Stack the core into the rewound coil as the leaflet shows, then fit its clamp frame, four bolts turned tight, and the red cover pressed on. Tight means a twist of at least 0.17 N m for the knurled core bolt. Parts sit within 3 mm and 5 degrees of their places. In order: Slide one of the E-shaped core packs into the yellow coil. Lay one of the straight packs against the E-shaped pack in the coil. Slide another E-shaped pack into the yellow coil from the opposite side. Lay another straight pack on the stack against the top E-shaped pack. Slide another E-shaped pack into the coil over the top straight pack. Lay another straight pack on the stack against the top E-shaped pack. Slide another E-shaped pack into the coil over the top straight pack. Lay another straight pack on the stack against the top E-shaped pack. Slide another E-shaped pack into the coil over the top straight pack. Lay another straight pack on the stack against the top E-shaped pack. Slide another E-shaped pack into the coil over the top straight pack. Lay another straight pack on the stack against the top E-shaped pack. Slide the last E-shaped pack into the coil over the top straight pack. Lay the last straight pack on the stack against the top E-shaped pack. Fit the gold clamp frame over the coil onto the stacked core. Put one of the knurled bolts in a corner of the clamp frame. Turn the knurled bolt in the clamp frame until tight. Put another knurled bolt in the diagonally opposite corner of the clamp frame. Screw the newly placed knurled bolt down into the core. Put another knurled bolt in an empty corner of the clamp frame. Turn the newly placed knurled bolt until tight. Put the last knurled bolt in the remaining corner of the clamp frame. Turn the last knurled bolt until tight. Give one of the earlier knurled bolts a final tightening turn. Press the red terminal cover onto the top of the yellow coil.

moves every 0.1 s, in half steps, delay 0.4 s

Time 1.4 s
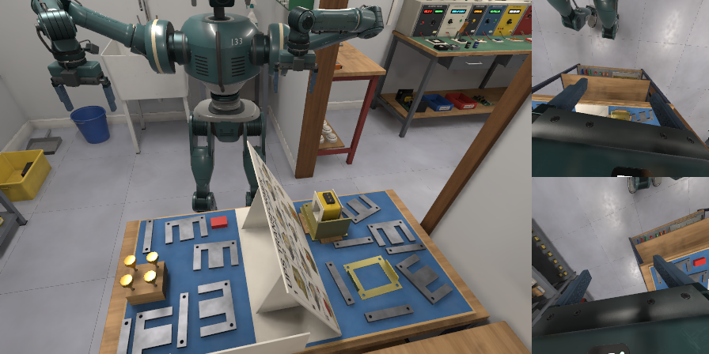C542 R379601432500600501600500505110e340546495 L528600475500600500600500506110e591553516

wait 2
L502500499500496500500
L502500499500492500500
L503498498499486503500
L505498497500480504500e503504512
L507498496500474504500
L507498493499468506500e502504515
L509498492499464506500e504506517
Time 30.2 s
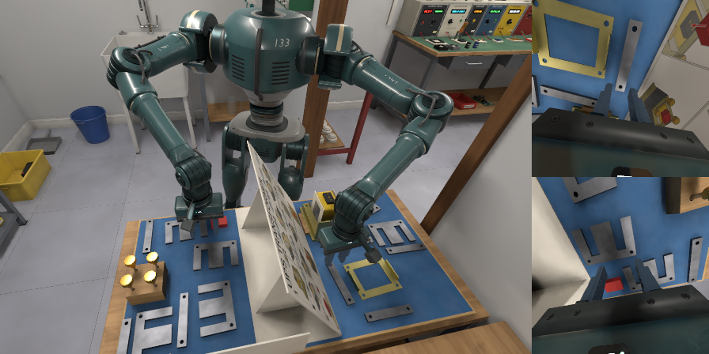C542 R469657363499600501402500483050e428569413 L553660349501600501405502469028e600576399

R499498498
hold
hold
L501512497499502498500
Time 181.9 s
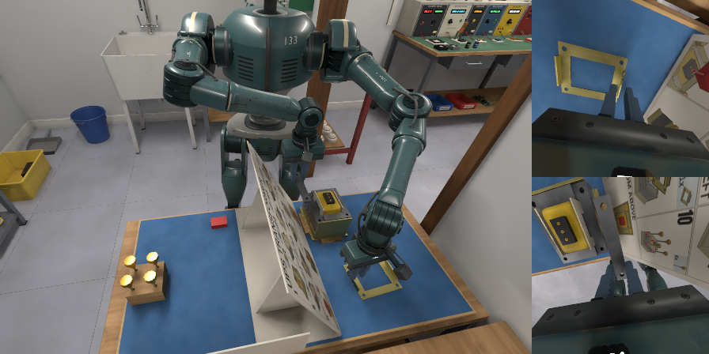C542 R532640406499600500402499479020e461567401 L566660340501600500404501470015e593580406

hold
hold
hold
hold
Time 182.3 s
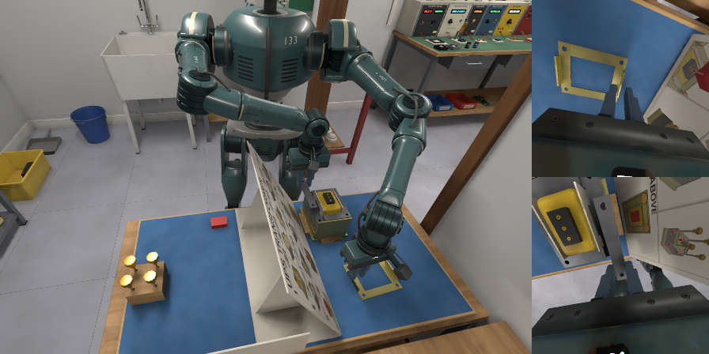C542 R536645407499600500402499479020e463570402 L565659340501600500404501470015e593580406

hold
R505504497499500498500
R511512495
R512514497
R511514498
R506512498
R503510501
hold
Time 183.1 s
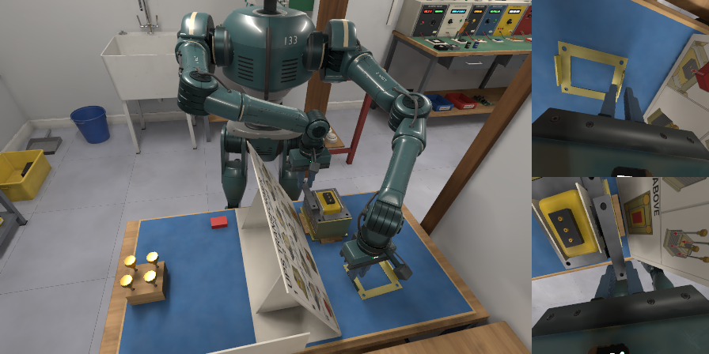C542 R537647407500600500402500479020e465571402 L565660340501600500404501470015e593580406

R500502500
hold
hold
R500500500500500500510
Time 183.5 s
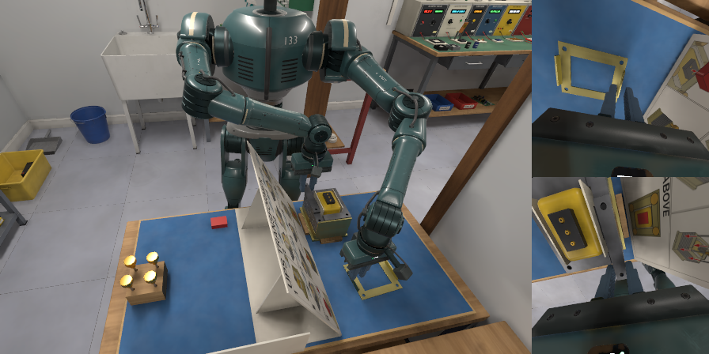C542 R538649407500600499402500479020e466572402 L565660340501600500404501470015e593580406

R500500500500500500507
hold
hold
hold
hold
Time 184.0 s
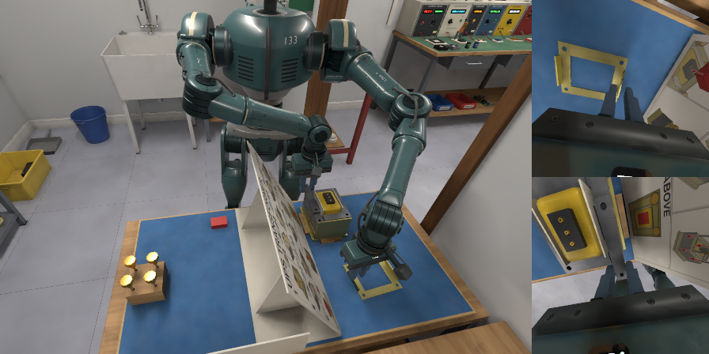C542 R538649406500600499402500479029e466572402 L565660340501600500405501470015e593580406

R496500517 L499510498
R494498535 L499522498
R492498543 L500528500
R495500541 L500528500
R508502528 L499522498
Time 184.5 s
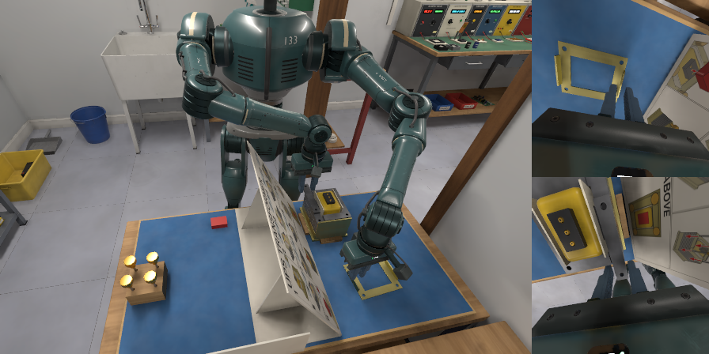C542 R538649407500600499402500479027e466572402 L565660340501600500405501470015e592581405

R522504512 L500516500501500502485
R520504490 L500508500
R511500476
R507500470502500499500
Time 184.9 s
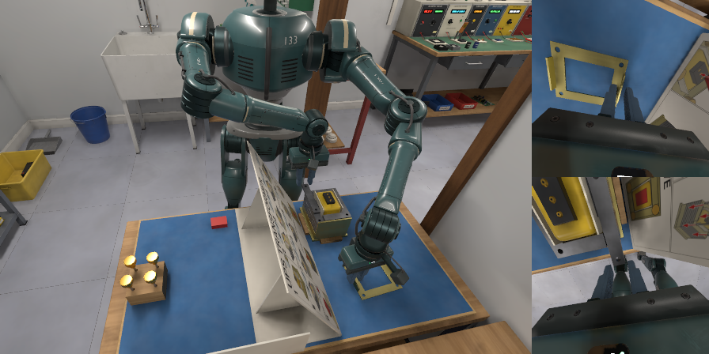C542 R537649415500600499402500479027e467572403 L565665340501600500404501470015e590584405

R507500470
R504500473
R503500479
R504500483
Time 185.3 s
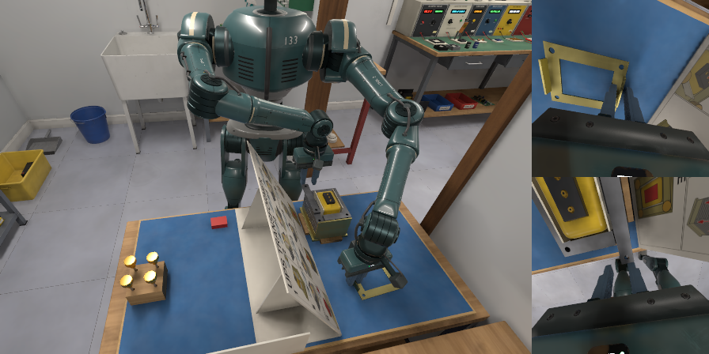C542 R541650413500600499402500479027e469573403 L565667340500600501405501470015e590585405

R501500487
R500500493
hold
hold
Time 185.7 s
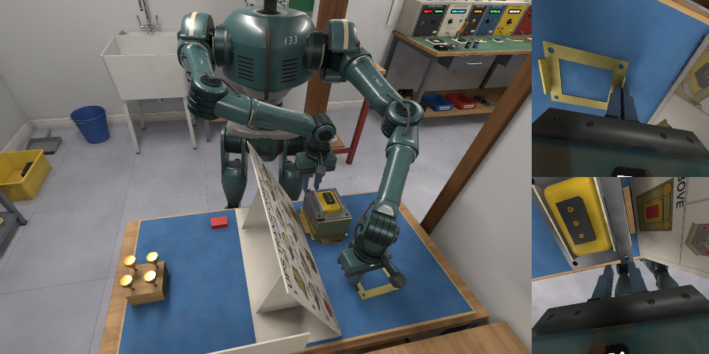C542 R542650407500600500402500479027e469573403 L565667340500600501404501470002e590585405

R496490512 L498476501500498500500
R485478524500502500509 L493448504500494500500
R460468526500504500500 L478424514499476498500e527448502
R435464520500506500500 L462414526502458499500e525444503
